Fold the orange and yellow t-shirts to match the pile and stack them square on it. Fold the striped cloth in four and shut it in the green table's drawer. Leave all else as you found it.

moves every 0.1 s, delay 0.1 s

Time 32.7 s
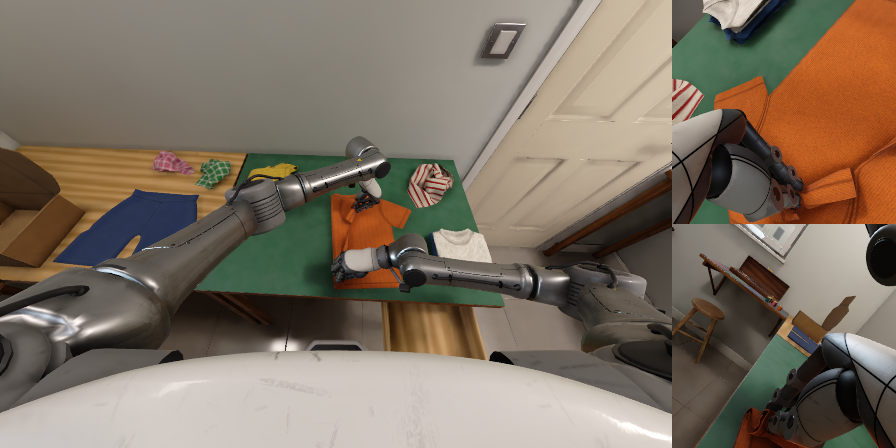C555 R498664313458591499409458499000t517542635i525556636m506553636r489551632e619606282 L515664380458590508411457518000t517456635i527446636m505446636r489449632e452592324 E500556

R497500498t505540479 Lt505461479
Rt505540479 Lt505461479
Rt505540479 Lt505461479
Rt505540479 Lt505461479
Rt505540479 Lt505461479
Rt505540479 Lt505461479
Rt505540479 Lt505461479
Rt505540479 Lt505461479
Rt505540479 Lt505461479
Rt505540479 Lt505461479
Rt505540479 Lt505461479
Rt505540479 Lt505461479
Rt505540479 Lt505461479
Rt505540479 Lt505461479
Rt505540479 Lt505461479
Rt505540479 Lt505461479
Rt505540479 Lt505461479
Rt505540479 Lt505461479
Rt505540479 Lt505461479
Rt505540479 Lt505461479
Rt505540479 Lt505461479
Rt505540479 Lt505461479
Rt505540479 Lt505461479
Rt505540479 Lt505461479
Rt505540479 Lt505461479
Rt505540479 Lt505461479
Rt505540479 Lt505461479
Rt505540479 Lt505461479
Rt505540479 Lt505461479
Rt505540479 Lt505461479
Rt505540479 Lt505461479
Rt505540479 Lt505461479
Rt505540479 Lt505461479
Rt505540479 Lt505461479
Rt505540479 Lt505461479
Rt505540479 Lt505461479
Rt505540479 Lt505461479
Rt505540479 Lt505461479
Rt505540479 Lt505461479
Rt505540479 Lt505461479
Rt505540479 Lt505461479
Rt505540479 Lt505461479
Rt505540479 Lt505461479
Rt505540479 Lt505461479
Rt505540479 Lt505461479
Rt505540480 Lt505461479
Rt505540479 Lt505461479
Rt505540479 Lt505461479
Rt505540479i494476488 Lt505461479
Rt505540479 Lt505461479
Rt505540479 Lt505461479
Rt505540479 Lt505461479
Rt505540479 Lt505461479
Rt505539479 Lt505461479
Rt505539479 Lt505461479
Rt505540479 Lt505461479
Rt505540479 Lt505461479
Rt505539479 Lt505461479
Rt505539479 Lt505461479
Rt505539479 Lt505461479
Rt505540479 Lt505461479
Rt505539479 Lt505461479
Rt505539479 Lt505461479
Rt505539479 Lt505461479
Rt505539479 Lt505461479
Rt505539479 Lt505461479
Rt505539479 Lt505461479
Rt505539479 Lt505461479
Rt505539480 Lt505461479
Rt505539480 Lt505461479
Rt505539479 Lt505461479
Rt505539479 Lt505461479
Rt505539479 Lt505461479
Rt505539479 Lt505461479
Rt505539480 Lt505461479
Rt505539480 Lt505461479
Rt505539479 Lt505461479
Rt505539479 Lt505461479
Rt505539479 Lt505461479
R497499499t505539480 Lt505461479
R495500499t505539480 L498500499t505461479
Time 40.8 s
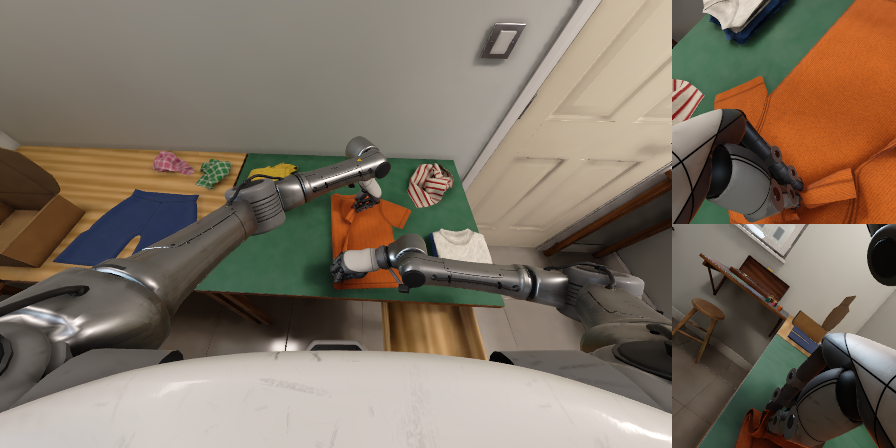C555 R497664313458591499409458499000t517542635i525556636m506553636r489551632e618606281 L515663380458590508411457518000t517456635i527446636m505446636r489449632e452592324 E500556

R493500498t505539479 L498500499500500499500t505461479
R493501498t505539479 L498500498t505461479
R495500499501500500500t505539479 Lt505461479
Rt505539480 Lt505461479
Rt505539480 L499499499t505461479
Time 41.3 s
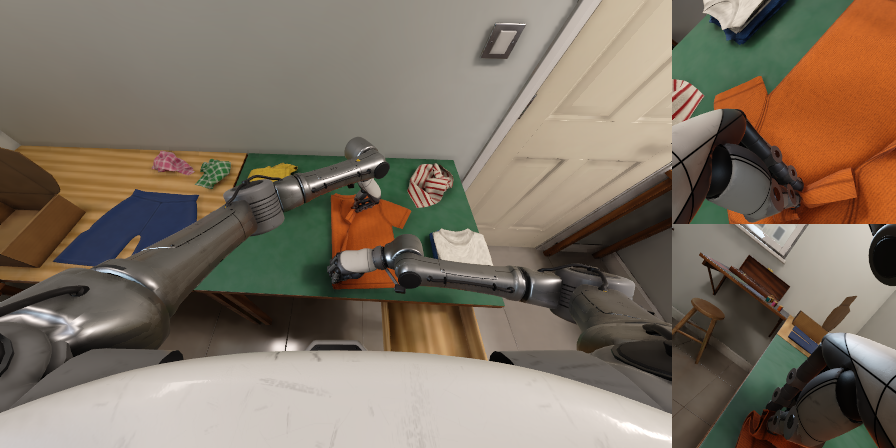C555 R495665313458591500409458499000t517542635i525556636m506553636r489551632e617608281 L515664380459591508411458518000t517456635i527446636m505446636r489449632e452593324 E500556

Rt505539479 Lt505461479
Rt505539479 Lt505461479
Rt505539479 Lt505461479
Rt505539480 Lt505461479
Rt505539480 L498499498t505461479
Rt505539479 Lt505461479
Rt505539479 Lt505461479
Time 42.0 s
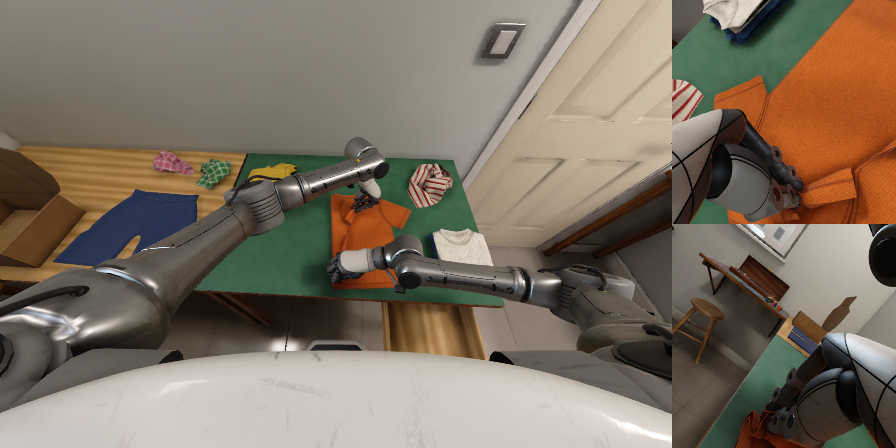C555 R495665313458591500409458499000t517542635i525556636m506553636r489551632e616608281 L515664380459591508411458518000t517456635i527446636m505446636r489449632e452593324 E500556

Rt505539479 Lt505461479
Rt505539480 Lt505461479
Rt505539480 Lt505461479
Rt505539480 Lt505461479
Rt504533483i495481491m500492494r500503500 L499498499t504467483i494518491m500508495r500496500
R501499499500500499500t500511494i499499498m501508499r500512501 L500497499500500499500t500490494i498498500m501493499r500488501
R502498499500500498500t497486499i499518500m500520500r500523502 L501497499500500498500t497516500i499481501m501481501r500477502
R502498499500500498500t496478500i499517499m500524501r500524501 L502497499500500498500t496524500i500479500m501477501r500477501
R502497499500500498500t496475501i499522499m500518500r500514499 L502497499500500498500t496526501i499481499m500482500r500486499
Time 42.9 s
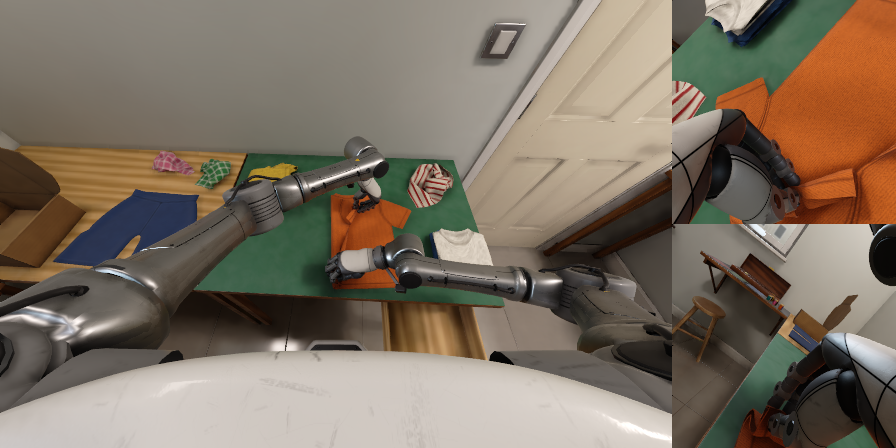C555 R496664313459591500409459499013t517538633i525566636m507567636r489569633e617608281 L515663380460591508410460518012t517462634i525434637m506432636r489431633e451593324 E500556

R502497499500500498500t498488500i499511499r500508498 L502497498t498512499i500490498r500492498
R502498499500500498500t500497500 L502497498500500498500t500503500i500496499
R502498499500500498500 L502497499t500499500i500499500
R502498499500500498500 L502497499500500498500
R502498499500500498500 L502497499500500498500
